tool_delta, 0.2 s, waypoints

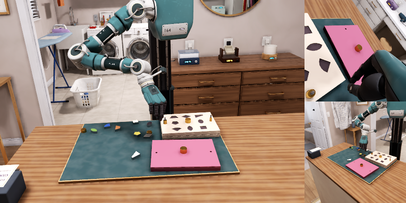R 7 506 1017, 0 100 0, 53 0 -85, 0, tips 15 39 124, 16 53 126, 6 44 74, -10 40 66, -21 39 59. Base. Camera 1495, -2 39 92, 100 4 0

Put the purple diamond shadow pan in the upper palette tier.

R498498501501504497508t500489500i499512500m500500500r500500500l500500500 B500500500
